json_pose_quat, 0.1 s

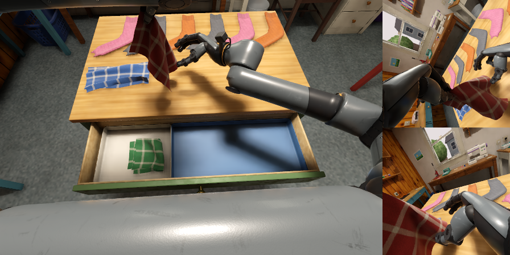R 594 3 245, 1 89 -46, 100 -1 0, 60, tips 17 9 124, 27 85 125, 6 85 125, -13 40 66. L 545 72 407, 1 42 -91, -100 0 -1, 0, tips 17 -39 124, 24 -52 125, 6 -48 125, -14 -43 56. Base. Head -3 63. Camera 113 -4 658, 45 -3 -89, -6 -100 0
{"right": {"position": [0.594, 0.003, 0.245], "rotation": [0.364, -0.606, -0.604, -0.369], "gripper": 0.060, "thumb": [0.017, 0.009, 0.124], "index": [0.027, 0.085, 0.125], "middle": [0.006, 0.085, 0.125], "ring": [-0.013, 0.040, 0.066]}, "left": {"position": [0.545, 0.072, 0.407], "rotation": [0.158, -0.691, 0.690, 0.149], "gripper": 0.000, "thumb": [0.017, -0.039, 0.124], "index": [0.024, -0.052, 0.125], "middle": [0.006, -0.048, 0.125], "ring": [-0.014, -0.043, 0.056]}, "base": [0.000, 0.000, 0.000], "head": [-0.059, 1.098]}

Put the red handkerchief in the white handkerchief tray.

{"right": {"position": [0.594, 0.011, 0.240], "index": [0.027, 0.084, 0.125], "ring": [-0.013, 0.041, 0.066]}, "left": {"thumb": [0.020, -0.066, 0.113], "index": [0.023, -0.037, 0.119], "middle": [0.006, -0.036, 0.118], "ring": [-0.013, -0.042, 0.056]}}
